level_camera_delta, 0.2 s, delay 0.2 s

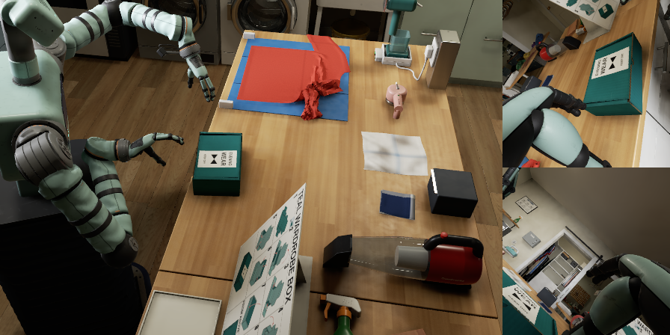R -210 934 1097, 83 56 6, 56 -83 4, 81, tips 12 -11 103, 18 89 104, 3 90 105. L -148 902 1356, 0 100 0, -68 0 73, 81, tips 12 10 103, 18 -89 104, 3 -90 106. Base. Camera 1966, 1 67 74, 100 -2 0

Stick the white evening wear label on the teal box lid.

done
